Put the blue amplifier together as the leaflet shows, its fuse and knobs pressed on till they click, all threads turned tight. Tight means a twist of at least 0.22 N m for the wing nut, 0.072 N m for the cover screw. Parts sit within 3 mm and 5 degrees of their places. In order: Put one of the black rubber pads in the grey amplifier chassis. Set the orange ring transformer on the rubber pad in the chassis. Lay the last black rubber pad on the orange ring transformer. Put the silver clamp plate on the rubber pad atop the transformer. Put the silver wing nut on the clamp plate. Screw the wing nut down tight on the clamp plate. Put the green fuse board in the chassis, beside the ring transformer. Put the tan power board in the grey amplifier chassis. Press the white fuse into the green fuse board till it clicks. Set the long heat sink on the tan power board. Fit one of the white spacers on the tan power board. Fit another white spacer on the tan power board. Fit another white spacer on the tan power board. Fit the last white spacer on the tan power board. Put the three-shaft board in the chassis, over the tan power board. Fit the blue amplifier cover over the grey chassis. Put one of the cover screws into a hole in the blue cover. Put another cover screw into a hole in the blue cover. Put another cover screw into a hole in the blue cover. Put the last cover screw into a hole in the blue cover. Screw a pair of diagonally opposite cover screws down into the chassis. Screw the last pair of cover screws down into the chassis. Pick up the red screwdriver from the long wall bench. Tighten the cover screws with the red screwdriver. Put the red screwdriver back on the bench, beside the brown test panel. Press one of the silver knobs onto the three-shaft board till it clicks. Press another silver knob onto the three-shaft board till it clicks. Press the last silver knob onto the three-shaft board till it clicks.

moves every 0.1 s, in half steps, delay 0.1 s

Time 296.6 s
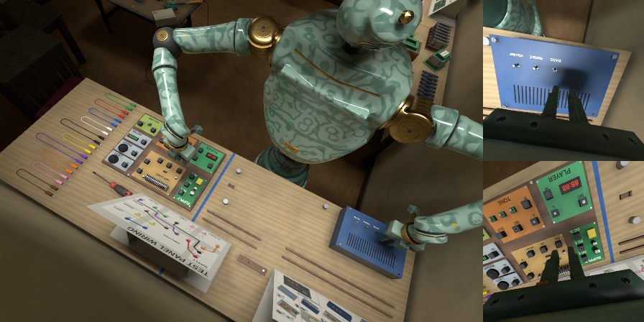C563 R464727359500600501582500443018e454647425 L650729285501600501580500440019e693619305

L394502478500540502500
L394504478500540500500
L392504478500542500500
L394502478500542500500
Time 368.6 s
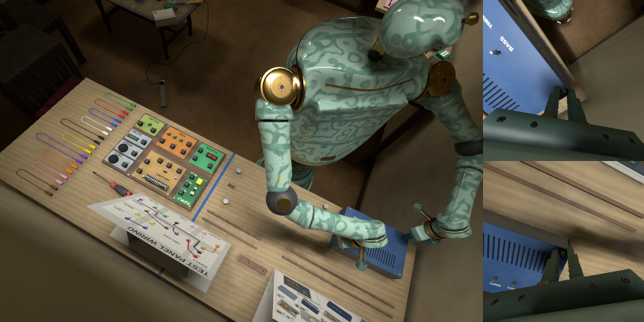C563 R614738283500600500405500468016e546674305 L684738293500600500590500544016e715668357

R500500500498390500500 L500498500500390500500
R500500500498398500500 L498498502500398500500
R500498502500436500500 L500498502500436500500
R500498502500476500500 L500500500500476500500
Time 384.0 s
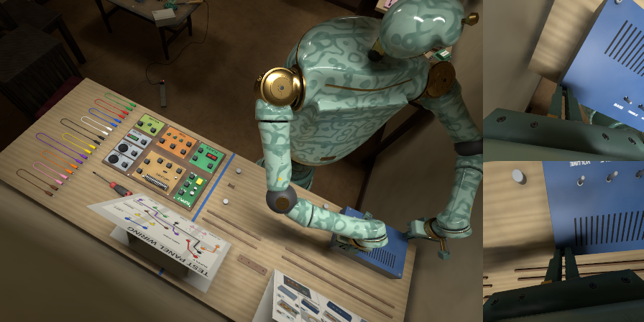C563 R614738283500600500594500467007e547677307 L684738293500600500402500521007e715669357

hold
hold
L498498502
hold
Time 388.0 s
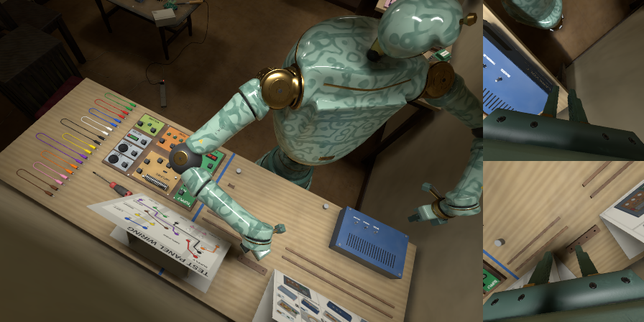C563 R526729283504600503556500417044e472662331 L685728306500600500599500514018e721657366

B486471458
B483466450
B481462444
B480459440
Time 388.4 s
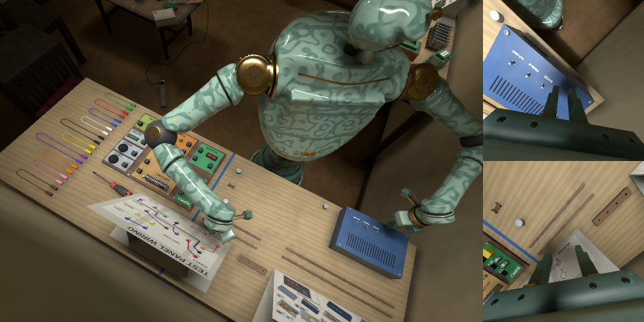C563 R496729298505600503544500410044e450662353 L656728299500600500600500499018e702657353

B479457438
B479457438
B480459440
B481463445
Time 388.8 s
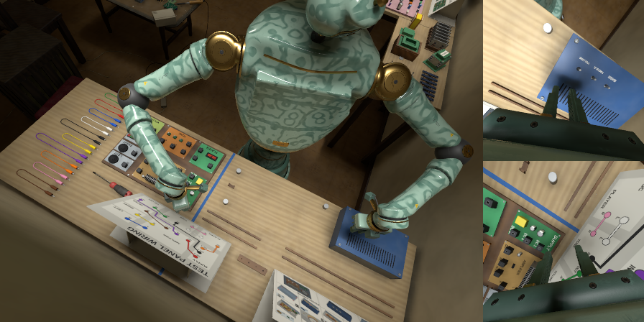C563 R461729324506600501527500404044e427662387 L619728295500600500598500481018e674657340

B484467452
B487473461
B490480471
B494487482
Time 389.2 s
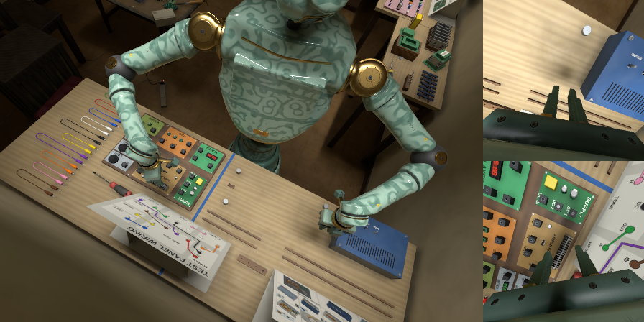C563 R441729344506600501515500401044e415662411 L595727297501600500595499470018e655657334

hold
hold
hold
hold
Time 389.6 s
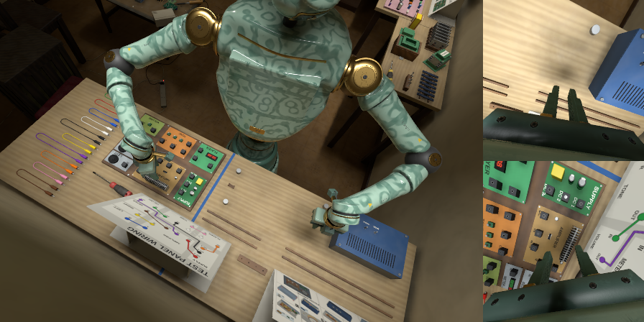C563 R440729346506600501514500401044e414662413 L593728297500600500595500468018e652657334

hold
hold
hold
R482506497500508500500
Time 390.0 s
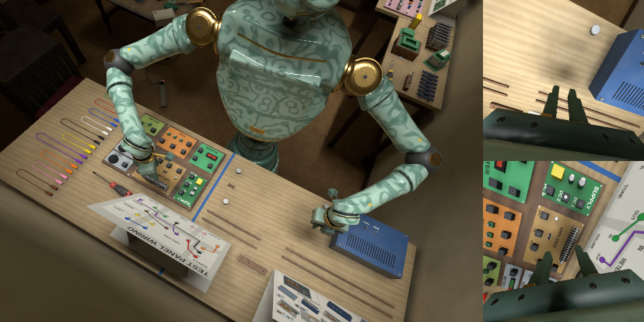C563 R440729346506600501514500401044e414662413 L592728297500600500595500468018e652657334

R458514495500518500500
R436522493500528500500
R422526491500534500500
R415530489500538500500
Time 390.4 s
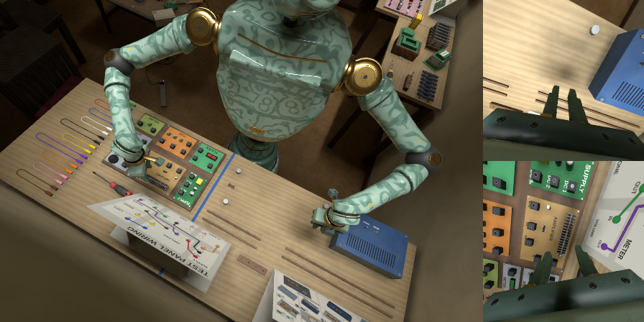C563 R427733345506600500495500400044e414662414 L593728297500600500595500468018e653657334

R411532489500540500500
R409532486498540500500
R411530487498540502500
R418528490500538502500
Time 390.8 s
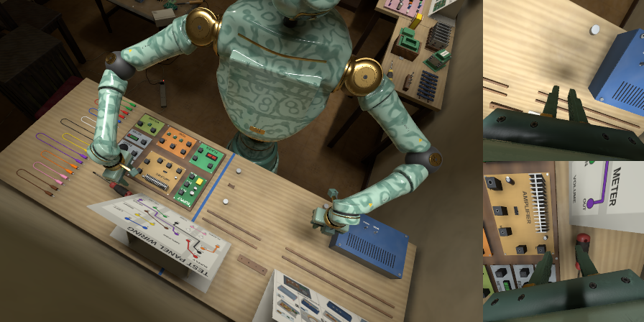C563 R408740342506600498466500406044e415664411 L593728297500600500595500468018e653657334

R431526490500532502500
R446524493500524502500
R462520496500518502500
R482512497500510502500
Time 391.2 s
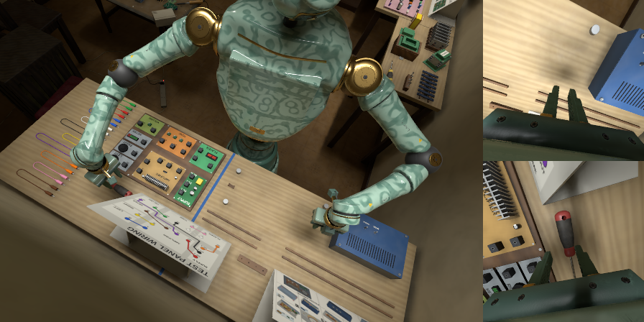C563 R396745341506600497448501414044e417667406 L593728297500600500595500468018e653657334

R494504499
hold
hold
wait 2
R500498500
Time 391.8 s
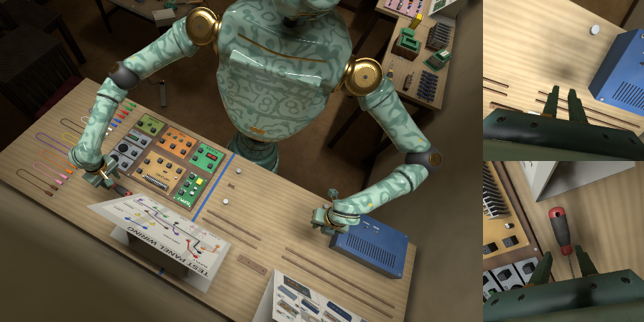C563 R395746340505600497447500415044e418667405 L593728297500600500595500468018e653657334

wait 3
R494518501498498500500
R488536500
R492542501500498500500
R498538500
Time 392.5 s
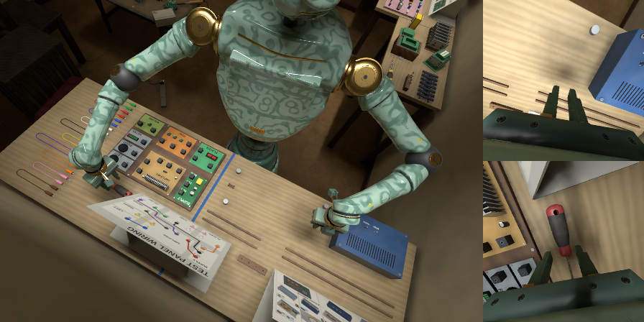C563 R393751340505600496448500415044e420670402 L593728297500600500595500468018e653657334

R500528500
R500516500500500500500
R500508500
hold
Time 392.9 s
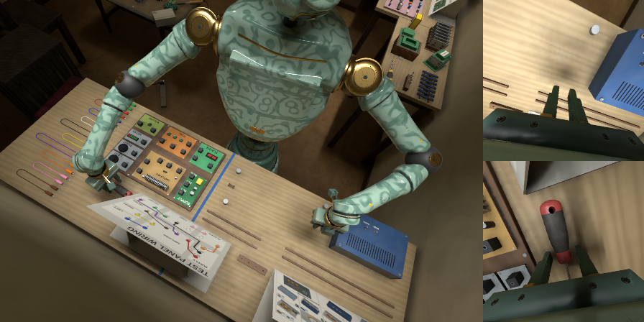C563 R393756340505600497449500414044e422672399 L593728297500600500595500468018e653657334

hold
hold
R502498502500500500460 L480488499491514505535
R500498502500500500460 L458474497481530507500
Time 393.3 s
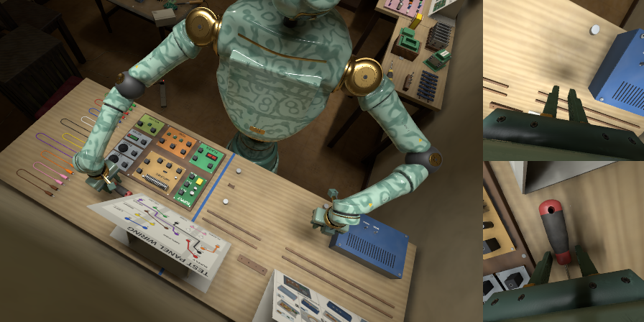C563 R393756340505600497449500414033e422672400 L591727297499600498594500465030e653657334

R500500502500500500467 L446466497476540510500
R500500500 L440464498475544514500
L436464497477544518500
R500496500 L436464497477544518500
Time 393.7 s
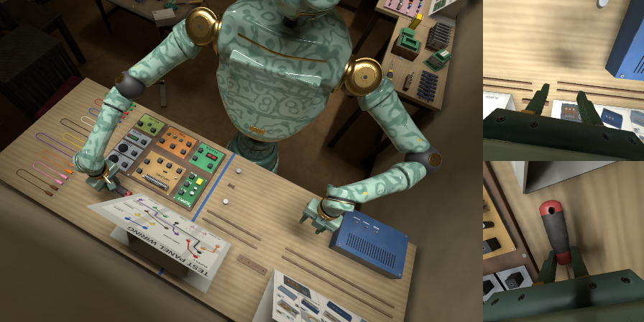C563 R393756340505600497449500414026e422672399 L578719296486597483578500438053e652657334

R500474500 L435462499478544521500
R502446500 L435460501480544523500
R511420498497498495500 L435460501481544525500
R526408492495498491500 L435460503483544526500
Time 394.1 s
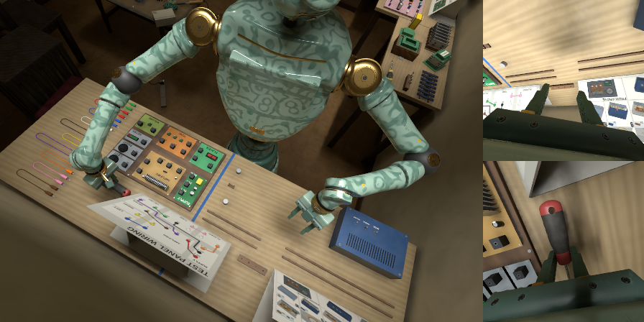C563 R394746340506600496449499414026e418668405 L564711296464590477553500415053e652658334

R558422483494496487500 L436460505487542528500
R588444474491494482500 L436460505489544529500
R605460469489494480500 L434460505491544529500
R609466466491494480500 L434460507493544529500
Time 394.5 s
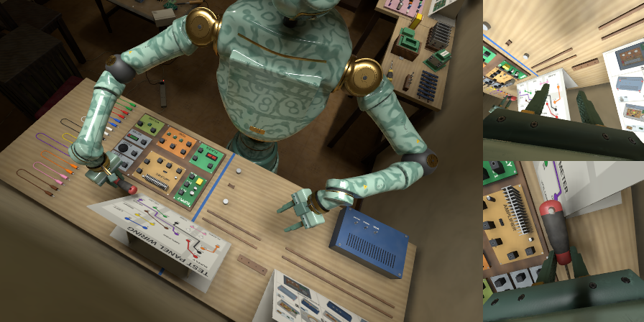C563 R411734335517598490452499412026e415664410 L550703297440579485523500403053e650659333

R611468466492492478500 L436460509497544530500
R613470467490492478500 L437458510499544530500
R613470469489494480500 L439458510501544531500
R611470468491494480500 L441458510503542531500
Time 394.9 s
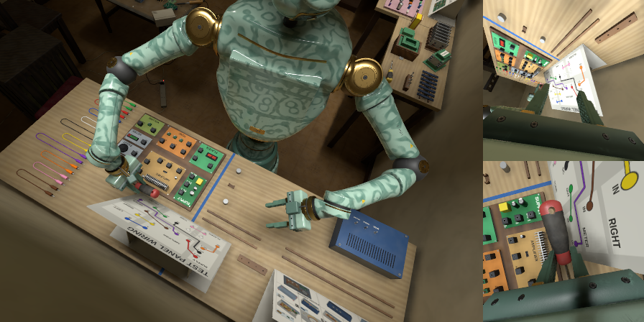C563 R434727328531594484456500410026e416666408 L536694299423564508491501400053e642663328

R609468468492494478500 L449464512504538527500
R611468466490494478500 L460470509505530521500
R611468468489494480500 L477482506502518513500
R609468470491494480500
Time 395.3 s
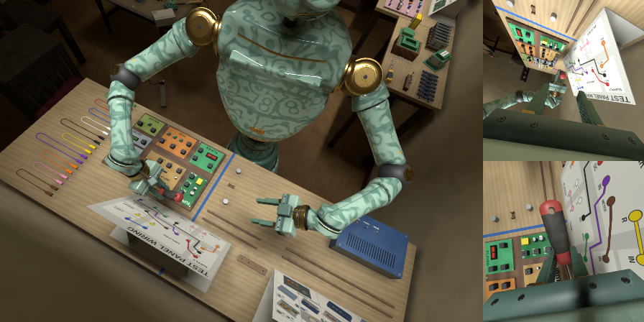C563 R458721321545587480460500408026e420669403 L527688301418551527469500405053e633667325

R609468470491494480500
R609468470491494480500
R609468470491494480500
R606468472494494479500
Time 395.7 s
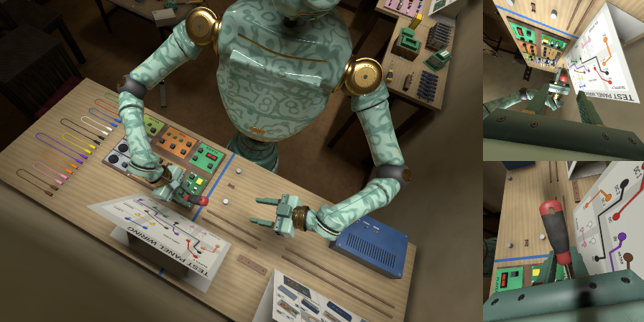C563 R481715314558578477464500407026e426674394 L527688301418551527468500405053e633667325

R600470472493494481500
R592472475493494483500
R572476482494496487500
R551482488496498489500
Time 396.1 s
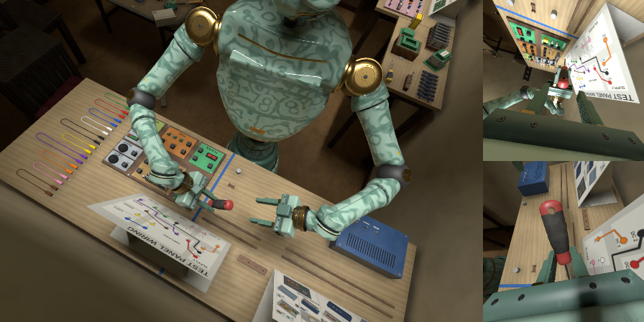C563 R500709309568569477468500405026e433677387 L528688301418551527469500405053e633667325

R525490494
hold
hold
hold
B501504505
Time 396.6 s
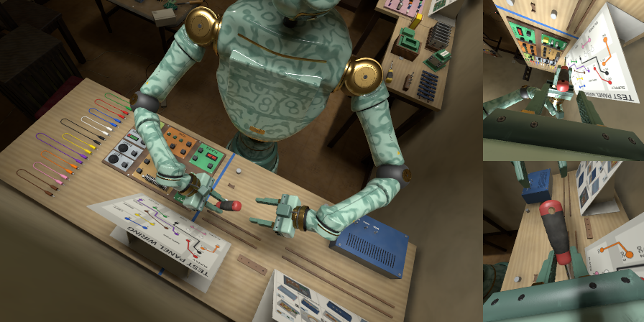C563 R504708308570567476468500405026e435678386 L527688301418551527469500405053e633667325

B504515519
B508528537
R511500496 B511537549
B511540551
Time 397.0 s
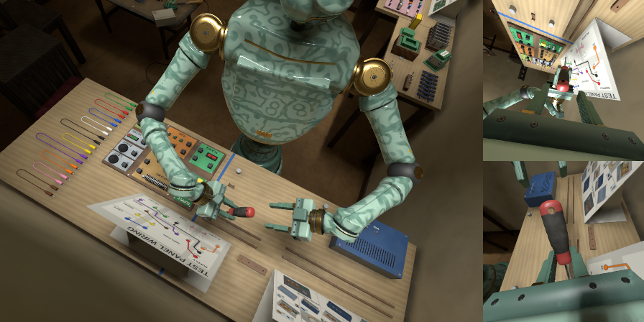C563 R523708298572567483477500403026e447678369 L548688293416551519478500402053e651667328

B510533542
B506520526
hold
hold
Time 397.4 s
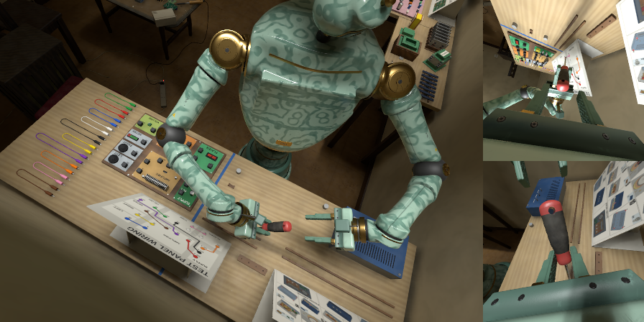C563 R542708291573568489486500401026e460678355 L567688288414550512486500401053e666667331

hold
hold
hold
hold
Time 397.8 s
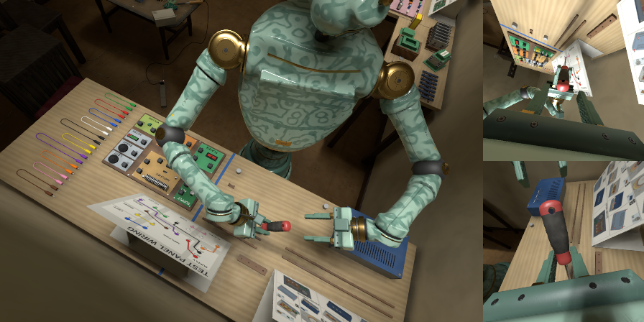C563 R542708291573567489486500401026e460678355 L566688288415551512486500401053e666667331

hold
hold
hold
L484508501
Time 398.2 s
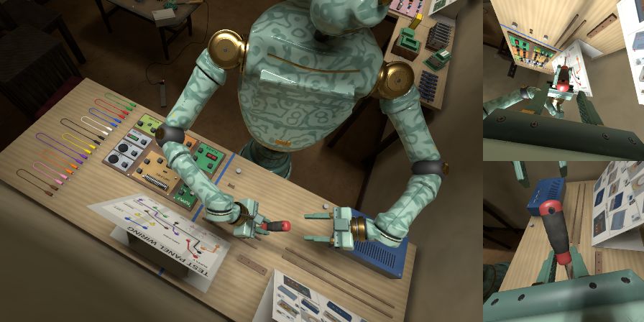C563 R541708291573567489486500401026e460678356 L566688288415551512486500401053e666667331

L465516504502502502500
L448526505
L442532508500500500500
L443534511
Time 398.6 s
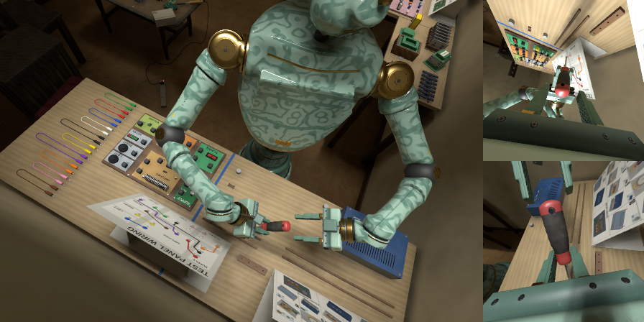C563 R541708291573567489486500401026e460678356 L556694289414550513485501401053e658672329

L450530510
L458524507
L466518506
L473514505
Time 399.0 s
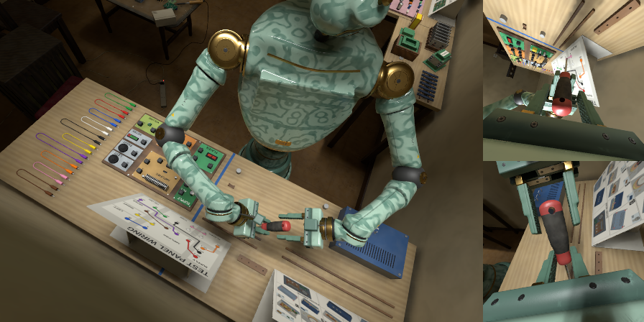C563 R541708291573567489486500401026e460678356 L547699291414550513485500401053e651675328

L479512505
L485508504
L492504501
L496502501
